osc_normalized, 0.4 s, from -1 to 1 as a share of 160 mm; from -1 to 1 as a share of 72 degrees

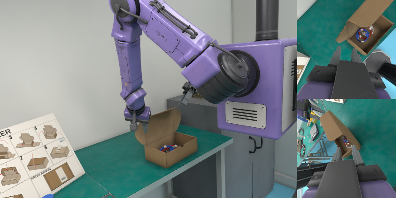R 514 -176 212, 3 78 -63, 80 -39 -45, 35. L 491 150 184, 39 -42 -82, -86 -49 -15, 36. Base. Camera -206 752 504, 71 -67 -21, -70 -71 -9

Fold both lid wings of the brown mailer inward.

[0.058, -0.019, -0.058, -0.201, -0.186, 0.211, 0.26, 0.225, 0.005, 0.048, 0.047, 0.095, -0.282, 0.24, 0.000, 0.000, 0.000]
